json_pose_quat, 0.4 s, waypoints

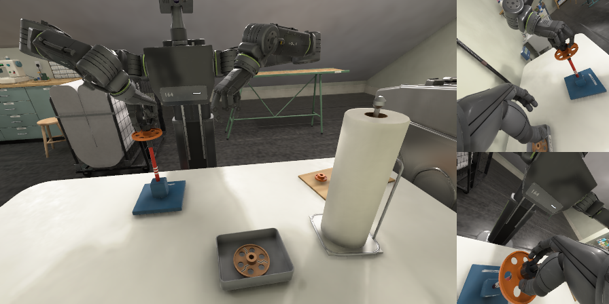R 418 -87 282, 0 0 -100, -87 50 0, 38, tips 13 14 104, 20 65 105, 6 64 105, -9 34 55, -18 33 50. L 500 161 323, 0 0 -100, -49 87 0, 38, tips 13 -14 105, 20 -64 106, 5 -64 105, -9 -34 56, -18 -32 50. Base. Camera 1041 133 487, -89 4 -45, 7 100 -4
{"right": {"position": [0.418, -0.087, 0.282], "rotation": [0.000, 0.500, -0.866, 0.002], "gripper": 0.038, "thumb": [0.013, 0.014, 0.104], "index": [0.020, 0.065, 0.105], "middle": [0.006, 0.064, 0.105], "ring": [-0.009, 0.034, 0.055], "little": [-0.018, 0.033, 0.050]}, "left": {"position": [0.500, 0.161, 0.323], "rotation": [0.002, 0.254, -0.967, 0.000], "gripper": 0.038, "thumb": [0.013, -0.014, 0.105], "index": [0.020, -0.064, 0.106], "middle": [0.005, -0.064, 0.105], "ring": [-0.009, -0.034, 0.056], "little": [-0.018, -0.032, 0.050]}, "base": [0.000, 0.000, 0.000]}

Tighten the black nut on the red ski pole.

{"right": {"rotation": [0.001, 0.474, -0.880, 0.001], "gripper": 0.023, "thumb": [0.013, 0.022, 0.104], "index": [0.020, 0.057, 0.105], "middle": [0.006, 0.056, 0.105]}, "left": {"rotation": [0.002, 0.254, -0.967, 0.001], "ring": [-0.009, -0.034, 0.055], "little": [-0.018, -0.032, 0.049]}}
